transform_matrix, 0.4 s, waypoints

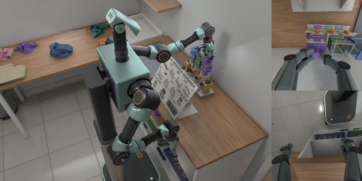R 206 -280 40, 0 -11 -99, 9 99 -11, 126, tips 0 -75 146, 12 74 147, -12 74 147. L 703 119 312, 17 -4 -98, 9 100 -3, 11, tips 0 14 145, 12 -14 146, -12 -13 147. Base. Camera -216 -892 1315, 24 66 -71, 92 -40 -6
right matrix: -0.996 0.087 0.004 0.206 0.086 0.990 -0.111 -0.280 -0.014 -0.110 -0.994 0.040; gripper: 0.126; thumb: 0.000 -0.075 0.146; index: 0.012 0.074 0.147; middle: -0.012 0.074 0.147
left matrix: -0.980 0.091 0.175 0.703 0.085 0.996 -0.041 0.119 -0.178 -0.025 -0.984 0.312; gripper: 0.011; thumb: 0.000 0.014 0.145; index: 0.012 -0.014 0.146; middle: -0.012 -0.013 0.147
base: 0.000 0.000 0.000

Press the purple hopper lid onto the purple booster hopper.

left matrix: -0.980 0.090 0.175 0.702 0.085 0.996 -0.041 0.119 -0.178 -0.025 -0.984 0.306; gripper: 0.000; thumb: 0.000 -0.002 0.138; index: 0.012 -0.001 0.141; middle: -0.012 0.000 0.142
